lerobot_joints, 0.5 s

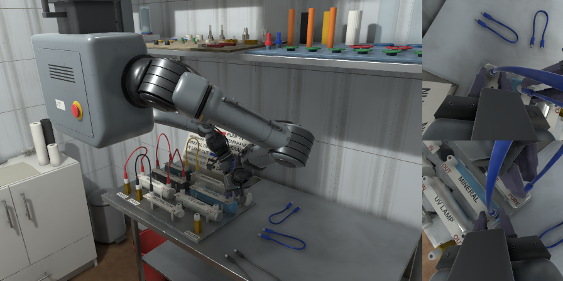R joints 52 45 -94 97 -25 -16 61, 458 -96 943, 29 50 -81, 87 -49 0, 30. L joints 51 9 -75 56 -45 -11 41, 551 -82 946, 16 -55 -82, -96 -27 0, 30. Torso joints 625. Base. Camera -455 -840 1615, 69 64 -35, 67 -74 -3
{"right_j1.pos": 52.0, "right_j2.pos": 44.6, "right_j3.pos": -93.7, "right_j4.pos": 97.4, "right_j5.pos": -25.1, "right_j6.pos": -16.1, "right_j7.pos": 60.9, "right_grip.pos": 32, "left_j1.pos": 51.3, "left_j2.pos": 8.5, "left_j3.pos": -74.7, "left_j4.pos": 55.9, "left_j5.pos": -44.6, "left_j6.pos": -10.6, "left_j7.pos": 40.9, "left_grip.pos": 32, "t1.pos": 624.8, "forward.pos": 0.0, "left.pos": 0.0, "turn_left.pos": 0.0}

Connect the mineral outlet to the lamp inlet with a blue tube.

{"right_j1.pos": 53.3, "right_j2.pos": 49.5, "right_j3.pos": -92.7, "right_j4.pos": 103.4, "right_j5.pos": -27.3, "right_j6.pos": -16.9, "right_j7.pos": 61.6, "right_grip.pos": 32, "left_j1.pos": 51.4, "left_j2.pos": 14.1, "left_j3.pos": -72.5, "left_j4.pos": 65.6, "left_j5.pos": -48.1, "left_j6.pos": -13.4, "left_j7.pos": 44.4, "left_grip.pos": 32, "t1.pos": 624.8, "forward.pos": 0.0, "left.pos": 0.1, "turn_left.pos": 0.0}
